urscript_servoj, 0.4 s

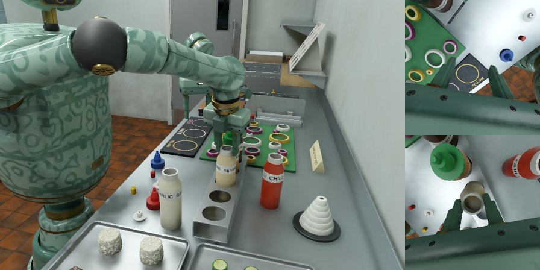R joints 118 3 -121 71 -74 72 -41, 543 21 1038, 4 19 -98, 97 -26 -1, 38. L joints 88 47 -70 120 140 -132 -119, 409 197 1063, 0 -1 -100, -85 -52 1, 60. Torso joints 343. Base. Camera 659 -699 1387, -23 89 -39, 97 26 2
servoj([2.0564, 0.0571, -2.1157, 1.2360, -1.2930, 1.2532, -0.7087]) # right
rq_move(167) # right
servoj([1.5339, 0.8265, -1.2170, 2.0872, 2.4447, -2.3006, -2.0757]) # left
rq_move(116) # left
set_torso([0.343])
set_base([0.000, 0.000, 0.0000])

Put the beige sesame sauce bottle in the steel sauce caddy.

servoj([2.0544, 0.0485, -2.1197, 1.2261, -1.2938, 1.2611, -0.7136]) # right
rq_move(126) # right
set_base([0.000, 0.000, -0.0001])
